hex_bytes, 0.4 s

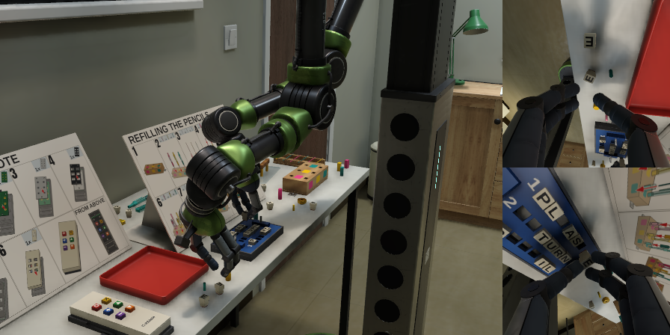R -4 541 1296, 9 93 35, -61 -23 76, 5, tips 0 -12 145, 12 15 147, -12 5 145. L -58 542 1013, 28 95 15, -80 14 59, 18, tips 0 18 145, 12 -17 147, -12 -17 147. Base. Camera 604, 0 31 95, 100 -1 0

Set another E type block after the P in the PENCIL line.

80A7F18387F0815808FFF8008008008008008008008008008218148668037A774EDCF800800800800800800800800800800800800
